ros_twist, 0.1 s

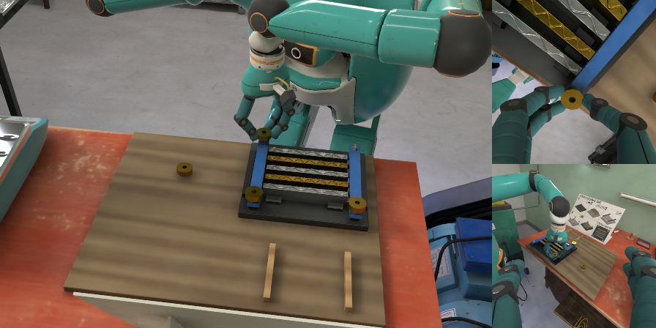R 247 -266 317, 63 71 -32, 78 -58 23, 126, tips 0 -75 146, 12 74 147, -12 74 147. L 376 -20 68, -1 0 -100, 76 -65 -1, 20, tips 0 18 145, 12 -20 146, -12 -18 146. Base. Camera 1238 272 725, -73 -27 -63, -38 93 3

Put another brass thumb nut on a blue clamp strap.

right_twist: {linear: {x: 0.000, y: 0.000, z: 0.000}, angular: {x: 0.00, y: 0.00, z: 0.00}}
right_gripper: {position: 0.126}
right_thumb: {thumb_x: 0.000, thumb_y: 0.000, thumb_z: 0.000}
right_index: {index_x: 0.000, index_y: 0.000, index_z: 0.000}
right_middle: {middle_x: 0.000, middle_y: 0.000, middle_z: 0.000}
left_twist: {linear: {x: -0.005, y: 0.003, z: 0.000}, angular: {x: -0.03, y: -0.03, z: -2.16}}
left_gripper: {position: 0.005}
left_thumb: {thumb_x: 0.000, thumb_y: 0.000, thumb_z: 0.000}
left_index: {index_x: 0.000, index_y: 0.000, index_z: 0.000}
left_middle: {middle_x: 0.000, middle_y: 0.000, middle_z: 0.000}
cmd_vel: {linear: {x: 0.000, y: 0.000}, angular: {z: 0.00}}
